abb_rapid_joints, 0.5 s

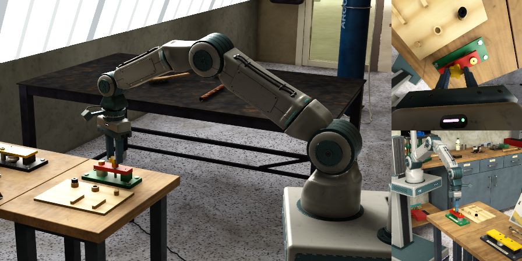R joints 19 54 -9 62 8 64 105, 664 -267 76, 0 0 -100, 73 -68 0, 34. Torso joints 539. Camera 248 1517 734, 9 -95 -30, -99 -10 1
MoveAbsJ [19.4,54.4,-9.0,62.4,8.2,63.7,104.7], vmax, fine, tool0;
g_MoveTo 34.2;
Set_torso [539.0];

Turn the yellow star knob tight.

MoveAbsJ [17.9,54.5,-12.3,62.4,11.2,64.1,122.1], vmax, fine, tool0;
g_MoveTo 21.6;
